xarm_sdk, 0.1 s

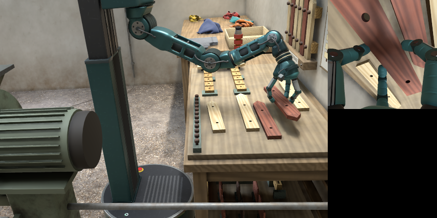R 666 -176 866, 1 -1 -100, -58 82 -1, 56, tips 0 -33 151, 40 23 152, -26 15 152. Base. Camera 347 -1400 1401, -13 90 -42, 99 11 -9
arm.set_servo_cartesian([665.7, -176.0, 866.1, -179.4, 0.3, -144.9])
arm.set_gripper_position(324)
arm.move_thumb(0.0, -33.3, 151.2)
arm.move_index(39.9, 23.0, 152.3)
arm.move_middle(-26.1, 15.0, 151.6)
base.move(0.0, 0.0, 0.0)

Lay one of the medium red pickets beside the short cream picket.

arm.set_servo_cartesian([644.5, -113.9, 873.8, -179.9, 0.0, -136.2])
arm.set_gripper_position(239)
arm.move_thumb(0.0, -29.9, 150.5)
arm.move_index(25.9, 15.0, 149.3)
arm.move_middle(-18.5, 10.9, 149.5)
